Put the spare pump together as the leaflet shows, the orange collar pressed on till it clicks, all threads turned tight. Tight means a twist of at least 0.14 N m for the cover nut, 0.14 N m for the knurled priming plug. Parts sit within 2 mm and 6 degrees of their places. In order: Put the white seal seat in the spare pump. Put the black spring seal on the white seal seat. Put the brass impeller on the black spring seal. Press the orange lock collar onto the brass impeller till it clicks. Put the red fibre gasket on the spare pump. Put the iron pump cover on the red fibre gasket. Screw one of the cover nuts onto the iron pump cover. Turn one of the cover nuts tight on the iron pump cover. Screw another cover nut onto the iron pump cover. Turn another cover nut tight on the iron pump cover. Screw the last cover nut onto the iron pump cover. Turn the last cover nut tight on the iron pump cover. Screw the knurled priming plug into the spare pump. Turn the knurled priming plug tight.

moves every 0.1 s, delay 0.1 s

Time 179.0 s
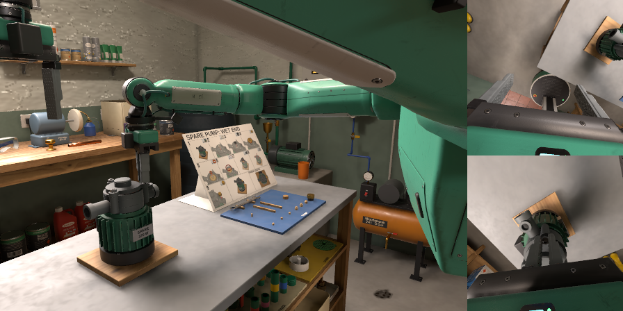C512 R444561451500600501538501408012e530513485 L428514362500600500534500594110e469471278

R500499499499553500500
R500499499499552500500
R500499500499554500500
R500499500499554500500
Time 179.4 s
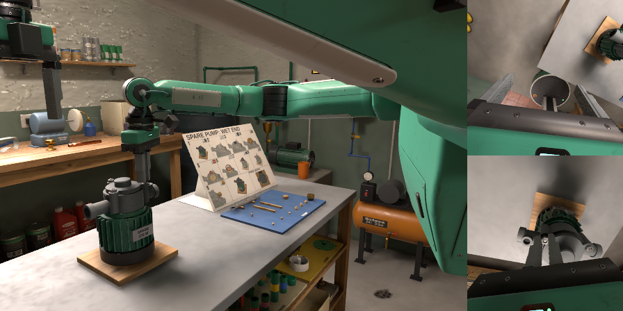C512 R444561451500600501459501409012e530515485 L428514362500600500534500594110e469471278

R500499500499553500500e498500498
R500499500499553500500
R500499500499553500500
R500499500499553500500
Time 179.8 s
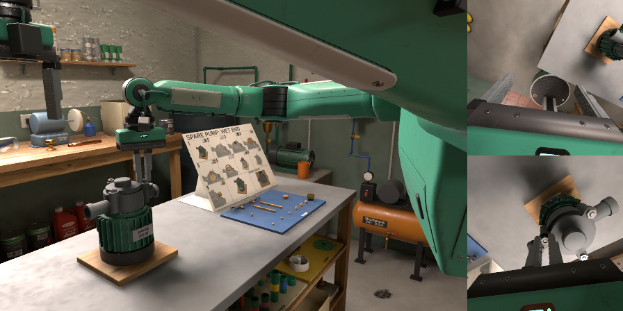C512 R444561451500600500406500466012e530515485 L427514362500600500534500594110e469471278

R501499500499554500500
R501499500499553500500
R501499500499553500500
R501499500500550500500
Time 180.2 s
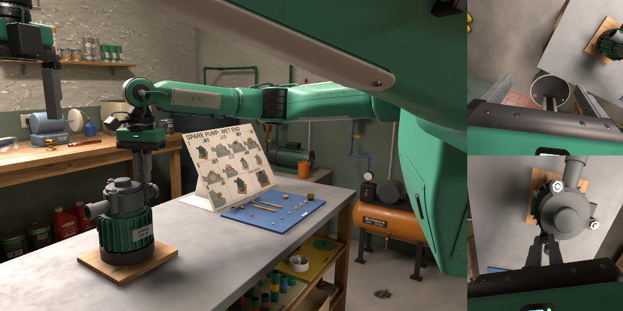C512 R444561451500600500410500544012e530517485 L427514362500600500534500594110e469471278

R501499500500531500500
R501499500500511500500
hold
hold
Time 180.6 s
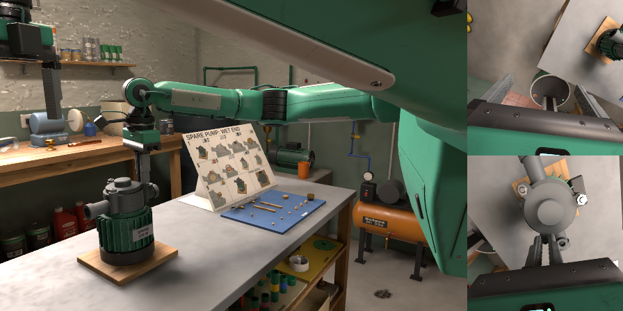C512 R444561451500600501434499575012e530517484 L427514362500600500534500594110e469471278

R501499500500498500510
R501499500500493500509
R501499500500477500500
R502499500500460500500
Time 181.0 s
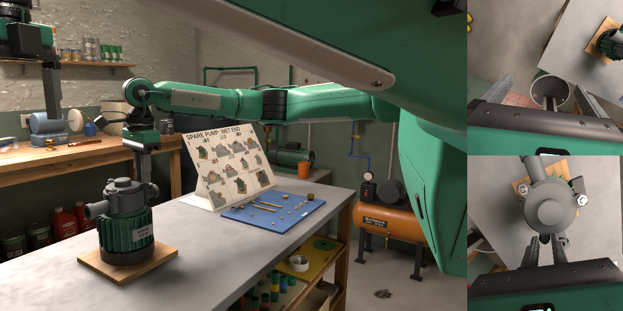C512 R443561451500600500427500568021e530517484 L427514362500600500534500594110e469471278

R502499500500451501500
R501499500501447501500
R501498499501448501500
R501498499501447500500
